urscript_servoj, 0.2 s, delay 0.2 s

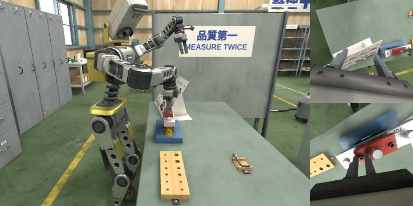R joints 79 43 -89 120 -100 88 -100, 360 -136 155, 0 0 -100, 6 100 0, 18. L joints 118 60 -81 107 -75 103 34, 415 254 439, 28 -9 -96, -29 -96 1, 74. Torso joints 465. Base. Camera 463 -1130 509, -17 94 -30, 98 18 0
servoj([1.3804, 0.7580, -1.5544, 2.1001, -1.7477, 1.5385, -1.7421]) # right
rq_move(212) # right
servoj([2.0609, 1.0398, -1.4060, 1.8630, -1.3014, 1.7963, 0.5940]) # left
rq_move(84) # left
set_torso([0.465])
set_base([0.000, 0.000, 0.0000])

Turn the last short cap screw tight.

servoj([1.4126, 0.7572, -1.5929, 2.0975, -1.7330, 1.5136, -2.4303]) # right
servoj([2.0596, 1.0410, -1.4066, 1.8648, -1.3023, 1.7947, 0.5943]) # left
set_base([0.000, 0.000, -0.0001])
